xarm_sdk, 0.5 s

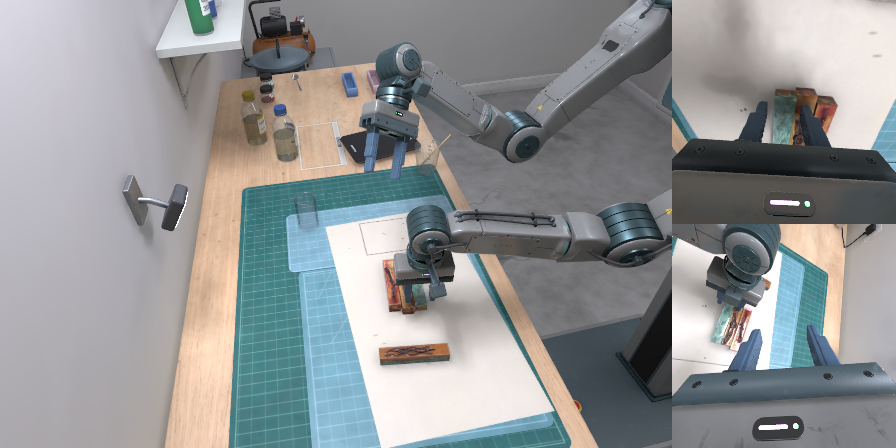R 759 -93 1190, 34 63 -70, 83 15 53, 55. L 714 26 941, -1 -12 -99, 99 -16 0, 40. Camera 960 630 1714, -10 -75 -66, -98 20 -7
right.set_servo_cartesian([758.9, -92.5, 1189.8, 142.7, -28.2, 120.2])
right.set_gripper_position(424)
left.set_servo_cartesian([714.4, 26.1, 941.3, 179.7, 6.7, 80.5])
left.set_gripper_position(309)

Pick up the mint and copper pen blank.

right.set_servo_cartesian([758.8, -92.4, 1189.9, 142.7, -28.2, 120.2])
left.set_servo_cartesian([714.4, 26.3, 941.0, 179.7, 6.7, 80.5])
left.set_gripper_position(0)
